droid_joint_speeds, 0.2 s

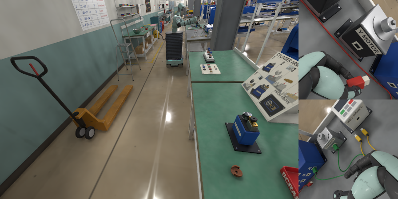R joints 9 81 16 98 -91 78 -111, 496 -399 226, 28 93 -25, 51 -36 -78, 17, tips 13 19 104, 13 60 105, 5 37 62. L joints 41 53 -26 94 -122 59 -84, 609 194 88, 28 -93 -22, -53 -34 78, 4, tips 14 -28 104, 14 -50 105, 5 -38 53. Torso joints 200. Base. Camera 171 -3488 600, -24 77 -59, 97 21 -11

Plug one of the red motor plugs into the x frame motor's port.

[0.00, 0.00, 0.00, 0.00, 0.00, 0.00, 0.00, 0.80, 0.000, 0.000, 0.000, 0.000, 0.000, 0.000, 0.000, 0.000, 0.000, -0.21, 0.16, 0.33, -0.29, 0.54, 0.17, 0.20, 1.00, 0.000, 0.000, 0.000, 0.000, 0.000, 0.000, 0.000, 0.000, 0.000, 0.000, 0.000, 0.000, 0.00]
